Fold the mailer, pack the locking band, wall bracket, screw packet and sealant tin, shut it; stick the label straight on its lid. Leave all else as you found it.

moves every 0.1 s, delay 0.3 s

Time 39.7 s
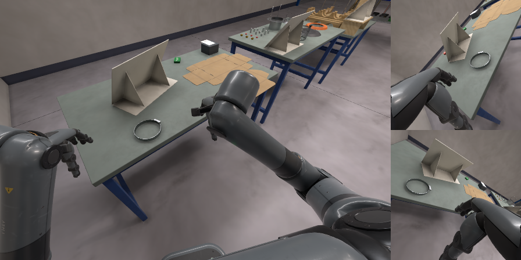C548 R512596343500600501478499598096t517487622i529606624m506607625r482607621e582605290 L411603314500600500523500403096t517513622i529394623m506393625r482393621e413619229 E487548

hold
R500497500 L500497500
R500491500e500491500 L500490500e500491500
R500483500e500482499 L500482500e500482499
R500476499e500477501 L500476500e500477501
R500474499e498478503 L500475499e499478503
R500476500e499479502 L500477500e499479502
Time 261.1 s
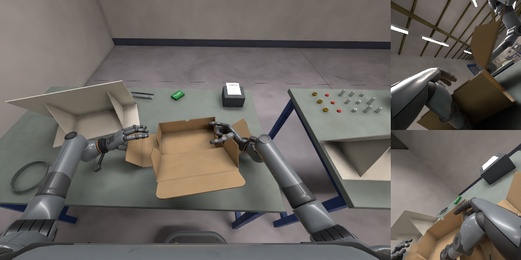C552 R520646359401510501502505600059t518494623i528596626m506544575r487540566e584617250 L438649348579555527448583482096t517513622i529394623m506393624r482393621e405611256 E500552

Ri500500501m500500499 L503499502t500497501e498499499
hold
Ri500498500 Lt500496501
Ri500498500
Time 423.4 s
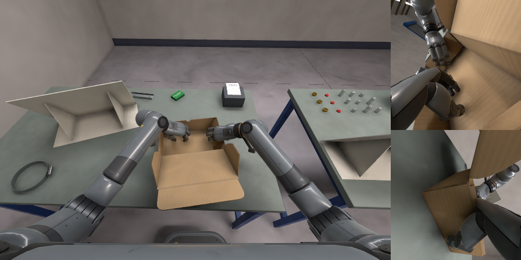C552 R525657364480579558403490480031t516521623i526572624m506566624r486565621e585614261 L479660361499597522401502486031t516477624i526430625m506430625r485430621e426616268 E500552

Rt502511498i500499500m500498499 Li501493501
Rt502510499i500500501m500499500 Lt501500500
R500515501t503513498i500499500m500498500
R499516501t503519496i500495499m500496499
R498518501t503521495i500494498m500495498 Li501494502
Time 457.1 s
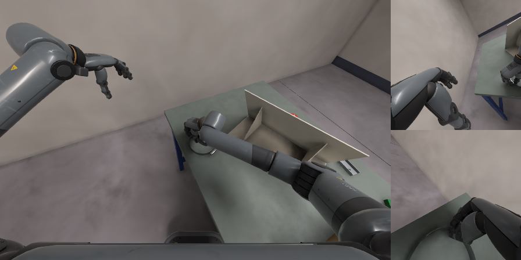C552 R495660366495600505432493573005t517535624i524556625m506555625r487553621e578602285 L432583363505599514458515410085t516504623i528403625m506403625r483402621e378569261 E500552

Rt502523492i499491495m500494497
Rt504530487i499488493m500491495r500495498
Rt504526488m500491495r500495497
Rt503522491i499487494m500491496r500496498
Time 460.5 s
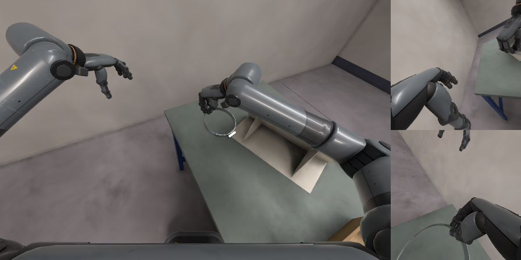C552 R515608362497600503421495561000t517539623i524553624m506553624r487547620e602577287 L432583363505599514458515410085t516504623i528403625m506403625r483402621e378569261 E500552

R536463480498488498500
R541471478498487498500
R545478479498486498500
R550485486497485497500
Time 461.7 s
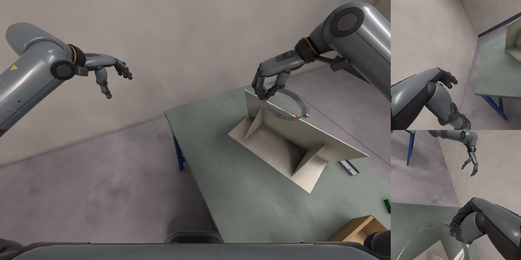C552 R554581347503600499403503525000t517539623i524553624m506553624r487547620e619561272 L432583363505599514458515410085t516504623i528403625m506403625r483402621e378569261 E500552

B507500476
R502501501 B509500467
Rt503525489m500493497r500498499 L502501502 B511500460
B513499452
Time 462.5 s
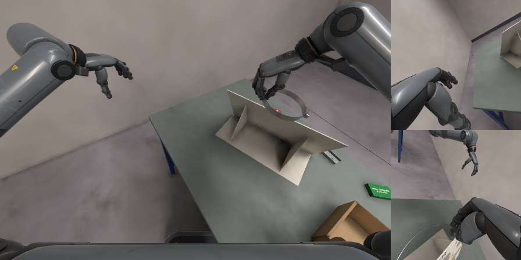C552 R555581347503600499403503525000t517539623i524553624m506553624r487547620e619561272 L432583364505599514458515410085t516504623i528403625m506403625r483402621e378569262 E500552

B522498424
B522498421
B522498420
R502499499500501500500 B523498421
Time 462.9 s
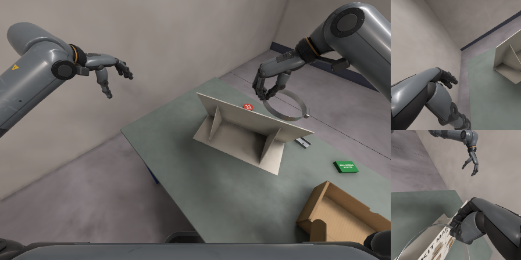C552 R555581347503600499403503525000t517539623i524553624m506553624r487547619e621561269 L432583364505599514458515410085t516504623i528403625m506403625r483402621e379569267 E500552

B523498420
L500500500 B522498421
R500500500 B521498425
B521498429
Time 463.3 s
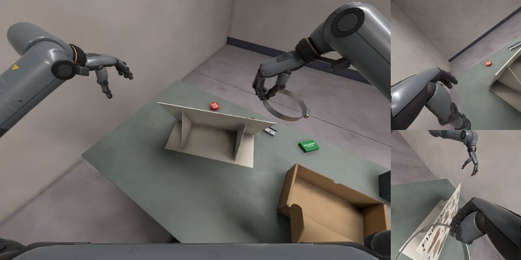C552 R555581347503600499404503526000t517539623i524553624m506553624r487547619e621561269 L432582364505599514458515410085t516504623i528403625m506403625r483402621e379569267 E500552

B520498433
B518499439
B516499445
R499499499 B514499451
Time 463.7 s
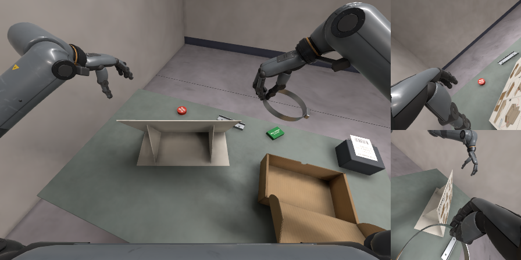C552 R555581347503600499404503526000t517539623i524553624m506553624r487547619e620561269 L432583364505599513458514410085t516504623i528403625m506403625r483402621e379569266 E500552

R499499499 L499499498 B512499457
Rr500497498 B509499465
B507499474
R499499499500499499500 B505499483
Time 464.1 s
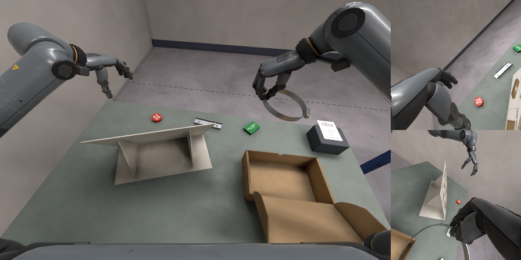C552 R555581347503600499404503526000t517539623i524553624m506553624r487547619e620561270 L432583364505599513458514410085t516504623i528403625m506403625r483402621e378569264 E500552

R498499500 L498500499
L497500499
Rr500499499
hold
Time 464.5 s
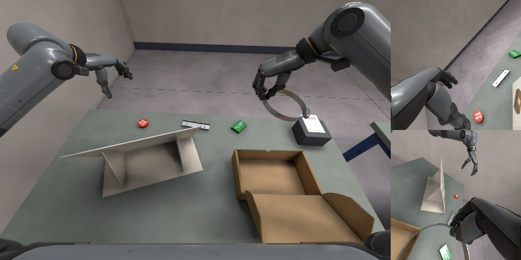C552 R554581347503600499403503525000t517539623i524553624m506553624r487546619e618561272 L432582364505599514458514410085t516504623i528403625m506403625r483402621e377569261 E500552

hold
hold
R506516487500498500500 B500500500
R512531474500497500500
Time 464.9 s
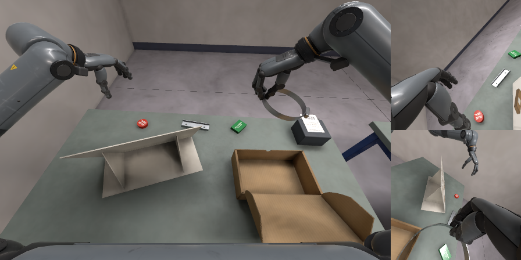C552 R554581348503600499403504525000t517539623i524553624m506553624r487546619e619561272 L432582364505599514458515410085t516504623i528403625m506403625r483402621e378569261 E500552

R516535469500497500500
R516535468500496500500
R515537470500496500500
R514537472500496500500
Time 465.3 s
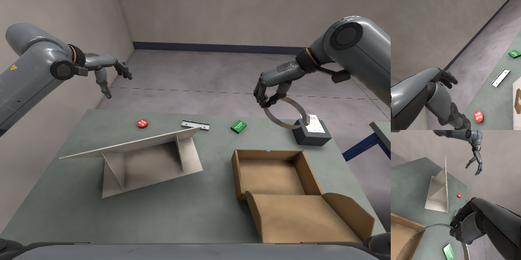C552 R558590340503600499403503523000t517539623i524553624m506553624r487546619e623562261 L432583363505599513458515410085t516504623i528403625m506403625r483402621e378569261 E500552

R513539473499496500500
R512539474499497499500
R512541476500498499500e502501476
R511543479500498500500e501503480
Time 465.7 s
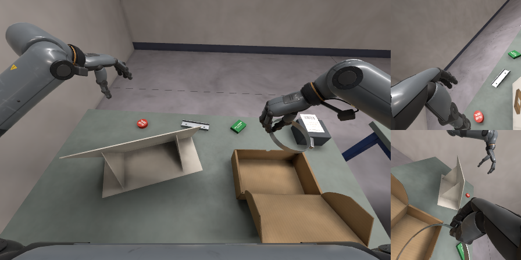C552 R564606327503600500401503517000t517539623i524553624m506553624r487546619e627561246 L432583363505599514458515410085t516504623i528403625m506403625r483402621e378569261 E500552

R509544481500497500500
R508544484
R505545489
R501544496
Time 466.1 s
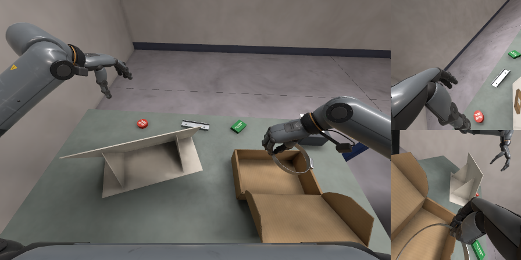C552 R569625318503600500401503513000t517539623i524553624m506553624r487546619e627563237 L432582364505599514458515410085t516504623i528403625m506403625r483402621e378569261 E500552

R500543500500499500500
R499542500r500499500
R499531500500500499500
R500519500
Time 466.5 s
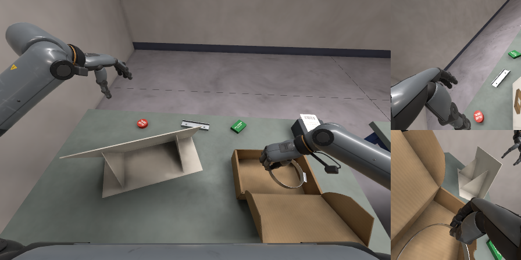C552 R571645314503600500401503511000t517539623i524553624m506553624r487546619e625573236 L432582363505599514458515410085t516504623i528403625m506403625r483402621e378569261 E500552

R500513499
R500512499t503522491i499488495
R500507500t502517493i499491496m500495497r500499500
R500502500
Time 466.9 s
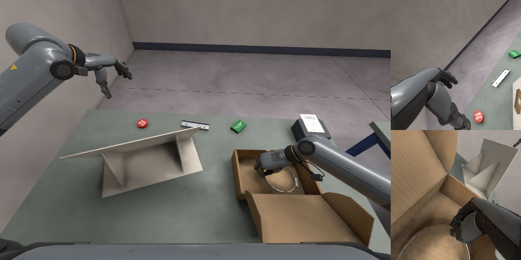C552 R571657314504600499401504511000t517539623i524553624m506553624r487547619e623579237 L432582363505599514458515410085t516504623i528403625m506403625r483402621e378569261 E500552

R500501500t503518493i499489495m500494497
Rt503521492i499488495r500498499
Rt502517494i499490496m500495498
Rt500506498i500497499m500498499r500499500
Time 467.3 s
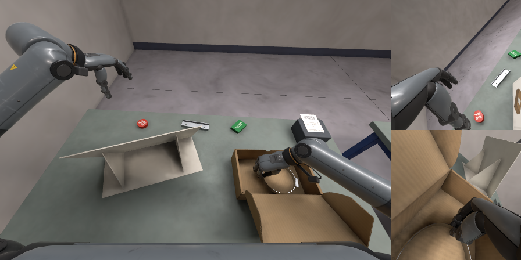C552 R571660314504600500401504511000t517537623i524554624m506554624r487547620e622580237 L432582363505599514458515410085t516504623i528403625m506403625r483402621e378569261 E500552

Rt500499500i500501500m500501500r500501500
Rt500499500i500502500m500502500r500502500
Rt500498500i500502500m500502500r500503500
Rt500498500i500502500m500503500r500503500
Rt500494500i501506500m500507500r499508501
Rt500489500i501512500m500512500r499514501
Rt500485500i502516501m500515500r498517501
Rt500483500i502518501m500516500r498518501
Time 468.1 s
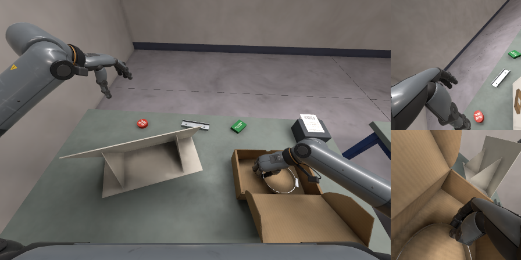C552 R571660314504600499401504511005t517535623i524556624m506557624r487550619e622580237 L432582363505599514458515410085t516504623i528403625m506403625r483402621e378569261 E500552

Rt500482500i502519500m500517500r498519501
Rt500484500i501516500m500516500r498521500
Rt500490500i501511500r499514500
Rr499508500
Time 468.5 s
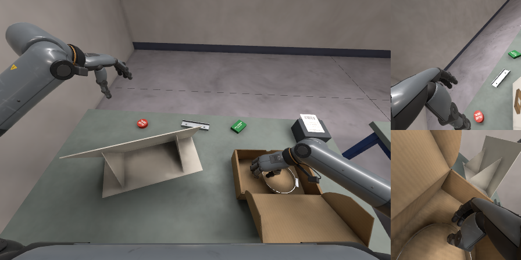C552 R571660314504600499401504511040t517518624i526575625m506574624r485570621e622580237 L432582363505599514458515410085t516504623i528403625m506403625r483402621e378569261 E500552

Ri500501500
Rr500501500
hold
hold
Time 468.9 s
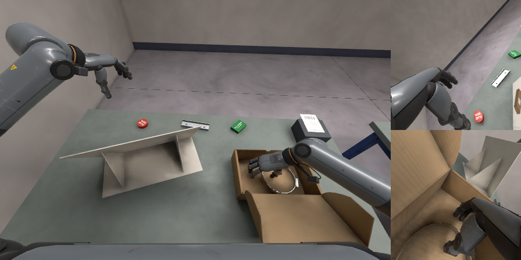C552 R571660314504600499401504511066t517505624i527588625m506588624r484588621e622580237 L432582363505599514458515410085t516504623i528403625m506403625r483402621e378569261 E500552

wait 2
R500498500
R500490500
R500478500
R500465500
R500456500
R500451501500501501500
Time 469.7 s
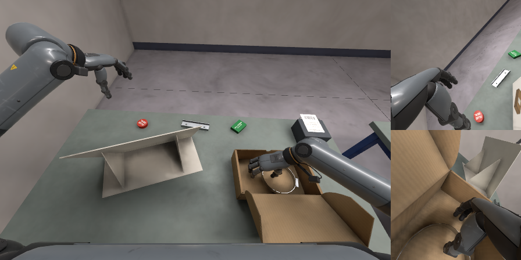C552 R571655314504600500401504511066t517506624i527588625m506588624r484588621e623577237 L432582363505599514458515410085t516504623i528403625m506403625r483402621e378569261 E500552

R498451505500503501500e506472501
R493458516500509501500
R488467528500515502500
R486470534500518502500
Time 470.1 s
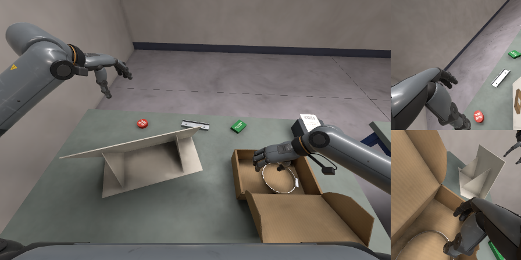C552 R571637315503600500401503512066t517506624i527588625m506588624r484588621e627566236 L432582363505599514458515410085t516504623i528403625m506403625r483402621e378569261 E500552

R487473532500517502500
R491483519500510502500
hold
R500500500501501500500
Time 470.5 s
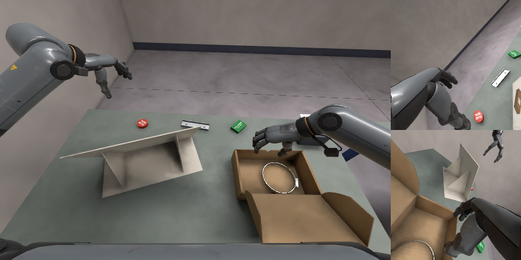C552 R565622326501600500406501534066t517506624i527588625m506588624r484588621e627564242 L432583363505599514458515410085t516504623i528403625m506403625r483402621e378569261 E500552

hold
hold
hold
R499501500499501500500
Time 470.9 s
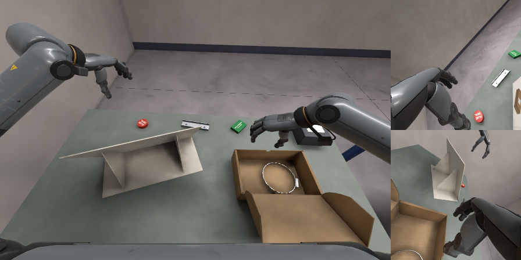C552 R564619330500600500408500540066t517506624i527588625m506588624r484588621e626565243 L432582363505599514458515410085t516504623i528403625m506403625r483402621e378569261 E500552

R499502502498503501500
R499504506497506501500
R498507510496509501500
R496510513495512502500
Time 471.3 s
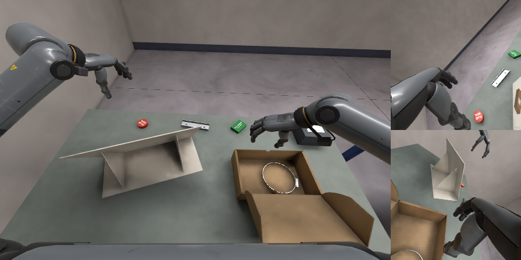C552 R564620330500600499409500541066t517506624i527588625m506588624r484588621e626565243 L432583363505599514458515410085t516504623i528403625m506403625r483402621e378569261 E500552

R494512515493515502500
R491513517492517502500
R487515520491519502500e493513519
R483517522491521502500e491512523
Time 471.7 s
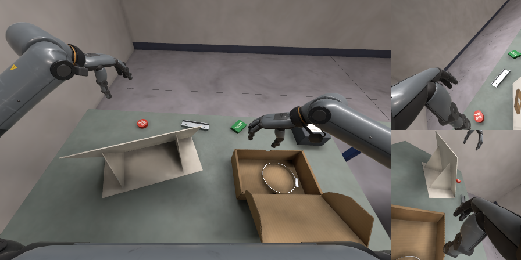C552 R562623334496600492416501554066t517506624i527588625m506588624r484588621e625569248 L432582363505599514458515410085t516504623i528403625m506403625r483402621e378569261 E500552

R479518524491522502500e488514526
R474518525492522501500e486512529
R470518526493522500500e484509532
R467517527494522500500e482507533
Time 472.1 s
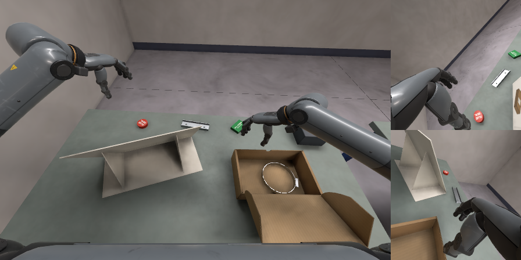C552 R554631344488597478439510579066t517506624i527588625m506588624r484588621e620576259 L432582363505599514458515410085t516504623i528403625m506403625r483402621e378569261 E500552

R464515527496522500500e480504534
R463513527498521499500e478501535
R463511526500520498500e477498534
R464508525503518498500e476495533
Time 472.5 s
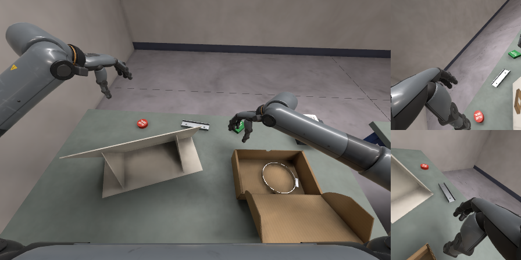C552 R540639356480594474468519593066t517506624i527588625m506588624r484588621e612579273 L432583363505599514458515410085t516504623i528403625m506403625r483402621e378569261 E500552

R465504524505516498500e475492531
R467502522507515499500e475490529
R469499521509513499500e476488526
R473497519509511499500e478488522
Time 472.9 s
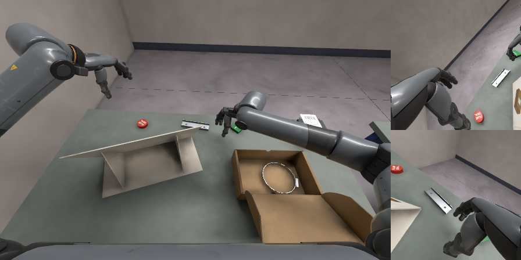C552 R526642366476595480492518598066t517506624i527588625m506588624r484588621e601577288 L432582363505599514458515410085t516504623i528403625m506403625r483402621e378569261 E500552

R476495517509509500500e479488519
R480495515509507501500e482488516
R484494513509505501500e485488513
R487494510507504500500e487491510
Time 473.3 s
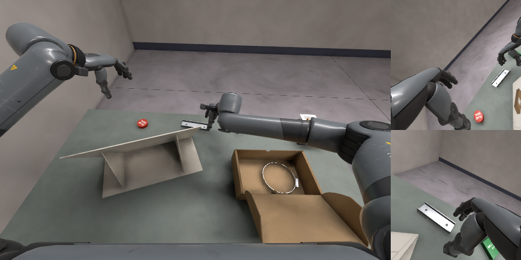C552 R513642375475597496511507599066t517506624i527588625m506588624r484588621e591571299 L432583363505599514458515410085t516504623i528403625m506403625r483402621e378569261 E500552

R490495507505503500500e490493507
R494497505503501501500e494496504
R498498503502500501500e499497501
hold
